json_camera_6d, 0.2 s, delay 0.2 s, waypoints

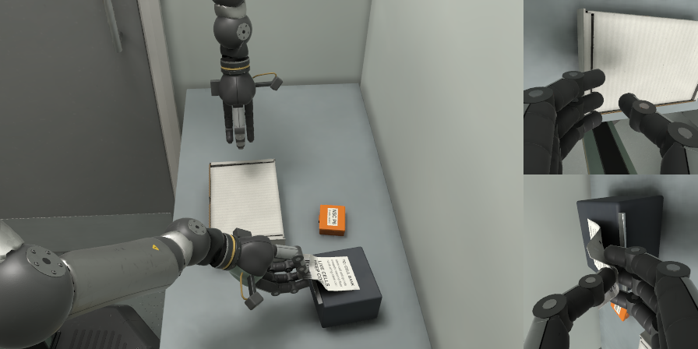R 69 175 990, 81 29 51, -55 66 51, 0, tips 0 -4 143, 23 4 145, 0 10 147, -23 3 144. L -47 -79 1187, 4 89 45, 6 45 -89, 14, tips 0 17 145, 23 -14 147, 0 -15 147, -23 -15 147. Base. Camera 932, -2 -71 -70
{"right": {"position": [0.069, 0.175, 0.990], "rotation": [0.189, 0.691, -0.697, -0.551, 0.663, 0.508], "gripper": 0.000, "thumb": [0.000, -0.004, 0.143], "index": [0.023, 0.004, 0.145], "middle": [0.000, 0.010, 0.147], "ring": [-0.023, 0.003, 0.144]}, "left": {"position": [-0.047, -0.079, 1.187], "rotation": [0.997, -0.067, 0.033, 0.059, 0.447, -0.892], "gripper": 0.014, "thumb": [0.000, 0.017, 0.145], "index": [0.023, -0.014, 0.147], "middle": [0.000, -0.015, 0.147], "ring": [-0.023, -0.015, 0.147]}, "base": [0.000, 0.000, 0.000]}

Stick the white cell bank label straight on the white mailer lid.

{"right": {"position": [0.048, 0.120, 0.985], "rotation": [0.453, 0.624, -0.637, -0.498, 0.769, 0.400], "gripper": 0.000, "thumb": [0.000, 0.003, 0.140], "index": [0.023, 0.003, 0.145], "middle": [0.000, 0.001, 0.143], "ring": [-0.023, 0.003, 0.144]}, "left": {"position": [-0.047, -0.079, 1.187], "rotation": [0.997, -0.068, 0.035, 0.062, 0.448, -0.892], "gripper": 0.013, "thumb": [0.000, 0.017, 0.145], "index": [0.023, -0.015, 0.147], "middle": [0.000, -0.014, 0.147], "ring": [-0.023, -0.014, 0.147]}, "base": [0.000, 0.000, 0.000]}
